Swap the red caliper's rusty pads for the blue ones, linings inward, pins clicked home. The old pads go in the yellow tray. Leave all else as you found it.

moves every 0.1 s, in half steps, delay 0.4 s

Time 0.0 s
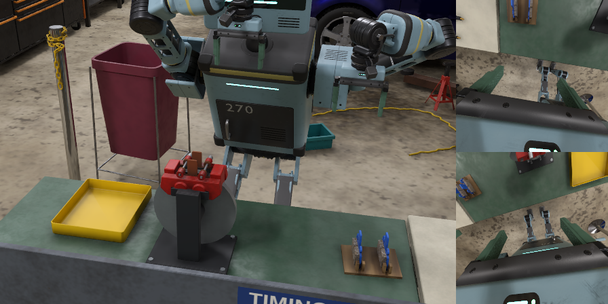C528 R508616602500600500403500524110e442588632 L589642583500600499403500524110e651601627

hold
R500494502e500508488 L500494500e499490506
R500480502e504514471 L500480502e494466515
R503464504498500500500e509508466 L500462502498500500500e493444523
R503450504e513492474 L500450502e491432525
R500442502e513472492 L500442502498500500500e489430524
R500452502e507462505 L500450502e490436517
R500458502e503458510 L500456500e492442515
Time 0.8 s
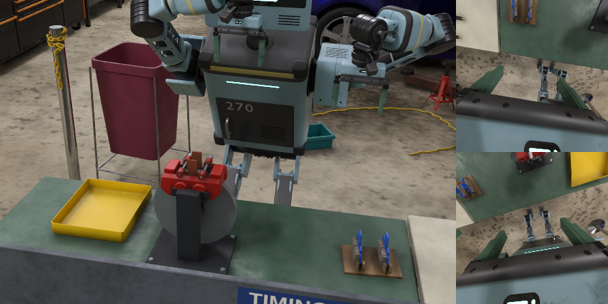C528 R508611602500600500403500524110e443590627 L589637583500600499403500524110e650594630

R500460500e503460510 L500462498e494444513
R500464498e503462508 L500464498e493444511
R499472496e499464508 L500472498e493444509
R497488494502500500500e497476505 L500488498502500500500e492454503
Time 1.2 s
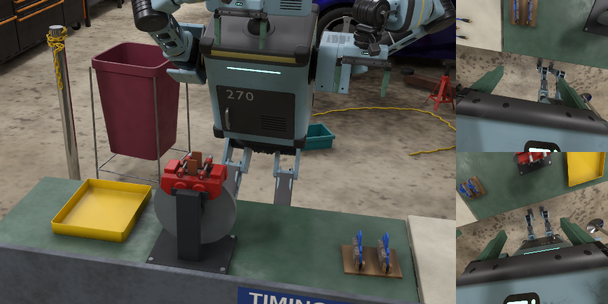C528 R508601603500600499403500524110e445585626 L589627584500600498403500524110e648583633

R497502494 L497502496
R499506494 L499504496502500500500
hold
L500494502
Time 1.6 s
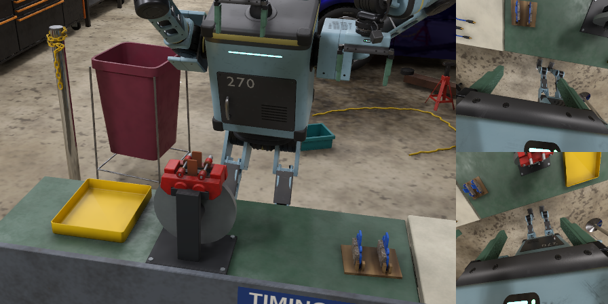C528 R508593603500600499403500524110e445576629 L589620583500600498403500524110e647570636

hold
B501498501
B505492504
B510484508
